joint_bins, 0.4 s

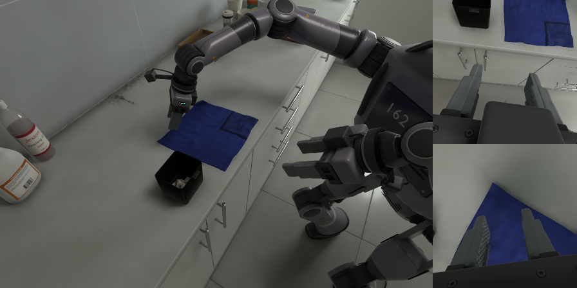R joints 110 33 -119 62 -77 64 29, 643 -310 77, 37 -3 -93, -6 -100 1, 43. L joints 106 36 -79 123 -101 64 -133, 407 7 207, 48 -57 -67, -75 -66 2, 57. Torso joints 240. Camera 617 265 599, -12 -64 -76, -97 22 -4

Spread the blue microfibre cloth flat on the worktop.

113 124 126 128 118 107 132 116 128 128 128 128 128 128 128 155 128
